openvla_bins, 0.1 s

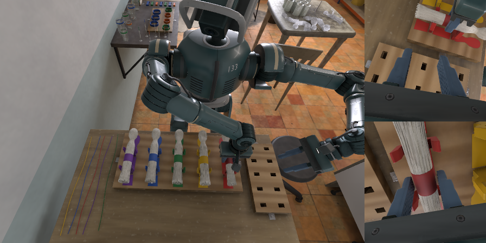R 195 159 751, -3 56 83, -100 -3 -1, 35. L 360 146 630, -72 43 55, -7 -83 56, 39. Base. Camera 771, 2 -56 -83

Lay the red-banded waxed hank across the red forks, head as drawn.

128 128 128 128 128 128 106 128 128 128 128 128 128 91 128 128 128
